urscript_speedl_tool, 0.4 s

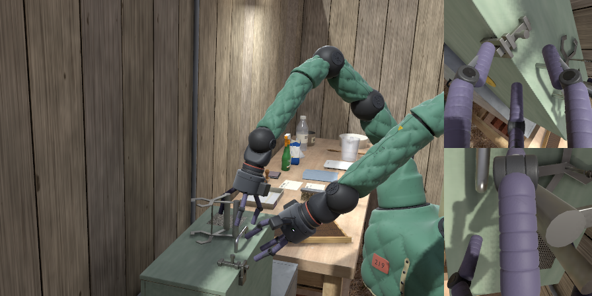R 59 582 1405, -27 95 -16, -85 -31 -42, 102. L 104 551 1174, -73 64 25, -61 -77 21, 54. Camera 1800, 1 25 97, 100 -3 0

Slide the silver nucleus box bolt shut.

speedl(in_tool([0.003, -0.031, -0.061, 0.00, 0.00, 0.00]), a=5) # right
rq_move(1) # right
speedl(in_tool([0.000, -0.048, -0.167, 0.00, 0.00, 0.00]), a=5) # left
rq_move(102) # left
